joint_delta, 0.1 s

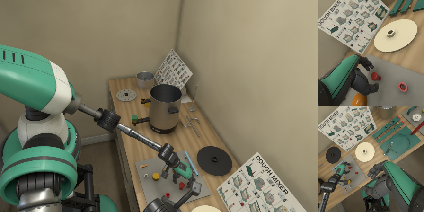R joints -1 68 35 119 -87 101 -85, 377 -339 376, 5 79 -61, 48 -56 -68, 30, tips 15 24 125, 24 69 125, 6 69 125, -10 40 66, -22 39 60. L joints 51 -2 -61 60 26 -55 24, 555 -123 61, 0 1 -100, -86 52 0, 49, tips 16 -14 124, 23 -78 126, 6 -78 125, -10 -40 66, -22 -39 60. Torso joints 324. Base. Camera 215 -615 1034, 27 72 -64, 95 -30 6

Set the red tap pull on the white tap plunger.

R499500499500499499500499t500500500i500500500m500500500r500500499l500500500 L516505455472526536520490t499495501i500506500m501504501r500500500l500500500 B500500500
